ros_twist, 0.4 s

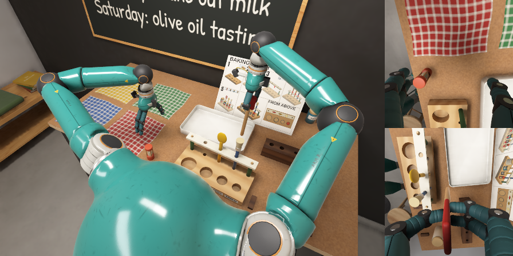R 514 -34 294, -1 0 -100, 100 2 -1, 3, tips 0 -13 129, 12 8 130, -12 7 130. L 380 338 145, -1 0 -100, 100 -8 -1, 126, tips 0 75 145, 12 -74 147, -12 -74 147. Base. Camera -141 -183 828, 60 36 -71, 51 -86 0

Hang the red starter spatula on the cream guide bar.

right_twist: {linear: {x: -0.046, y: 0.157, z: 0.002}, angular: {x: 0.01, y: 0.00, z: -0.06}}
right_gripper: {position: 0.000}
right_thumb: {thumb_x: 0.000, thumb_y: 0.000, thumb_z: 0.000}
right_index: {index_x: 0.000, index_y: 0.000, index_z: 0.000}
right_middle: {middle_x: 0.000, middle_y: 0.000, middle_z: 0.000}
left_twist: {linear: {x: 0.000, y: 0.000, z: 0.000}, angular: {x: 0.00, y: 0.00, z: 0.00}}
left_gripper: {position: 0.126}
left_thumb: {thumb_x: 0.000, thumb_y: 0.000, thumb_z: 0.000}
left_index: {index_x: 0.000, index_y: 0.000, index_z: 0.000}
left_middle: {middle_x: 0.000, middle_y: 0.000, middle_z: 0.000}
cmd_vel: {linear: {x: 0.000, y: 0.000}, angular: {z: 0.000}}
